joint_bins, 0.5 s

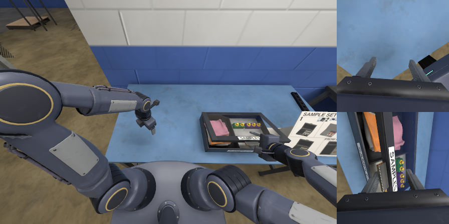R joints -21 -30 -76 134 -2 17 -159, 270 -446 173, 66 0 -75, 75 -1 66, 64. L joints -36 21 -16 122 -18 46 -11, 344 114 170, 0 -1 -100, -71 -70 0, 80. Torso joints 589. Base. Head 0 54. Camera 43 -1 742, 58 0 -81, 0 -100 0

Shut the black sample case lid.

101 108 88 133 97 109 132 148 128 128 128 128 128 128 128 185 128 128 128 128 128 128
